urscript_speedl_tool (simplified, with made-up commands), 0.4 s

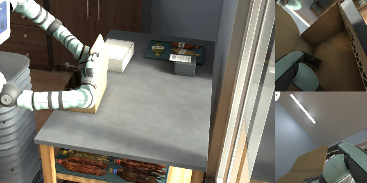R -148 743 1457, 21 19 96, 1 -98 20, 55, tips 18 6 104, 17 75 105, 4 73 105. L -200 968 1571, 2 100 -2, -43 3 90, 80, tips 11 6 102, 17 -89 104, 4 -84 105. Base. Camera 982, 2 51 86, 100 -4 0

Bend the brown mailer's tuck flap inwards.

right: speedl(in_tool([0.023, -0.018, 0.001, -0.06, -0.18, -0.64]), a=5)
right: rq_move(86)
right: set_thumb([-0.013, 0.001, 0.001])
right: set_index([0.001, -0.003, 0.003])
right: set_middle([0.000, 0.000, 0.000])
left: speedl(in_tool([0.000, 0.000, 0.000, 0.00, 0.00, 0.00]), a=5)
left: rq_move(0)
left: set_thumb([0.005, 0.008, 0.002])
left: set_index([0.000, 0.000, 0.000])
left: set_middle([0.000, -0.012, 0.000])
set_base([0.000, 0.000, 0.000])
